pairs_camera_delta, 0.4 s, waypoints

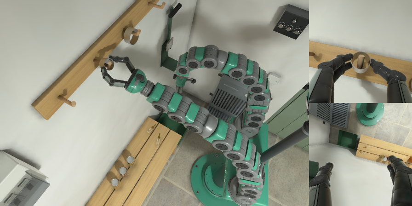R 150 -84 1375, -2 48 88, -23 85 -47, 126, tips 0 -75 146, 12 74 147, -12 74 147. L -165 -137 820, -85 -51 -16, 45 -84 29, 37, tips 0 28 145, 12 -25 147, -12 -26 146. Camera 1864, 2 -48 -88

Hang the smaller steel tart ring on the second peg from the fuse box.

R: position x=+0 y=+0 z=+0 | L: position x=-12 y=+0 z=+16 rotation rx=+6.9 ry=-9.7 rz=+5.7 grip=-15 thumb thumb_x=+0 thumb_y=-10 thumb_z=-2 index index_x=+0 index_y=+8 index_z=-2 middle middle_x=+0 middle_y=+6 middle_z=-1
